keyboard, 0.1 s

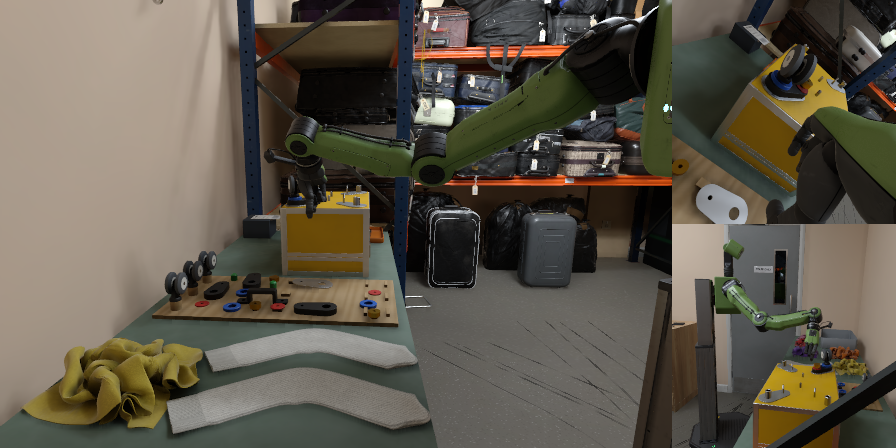R -62 190 1034, 9 100 2, 7 -2 100, 37, tips 15 11 113, 15 82 114, 6 44 74, -10 40 66. Base. Camera 391, 0 20 98, 100 0 0

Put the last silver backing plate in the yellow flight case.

> f17
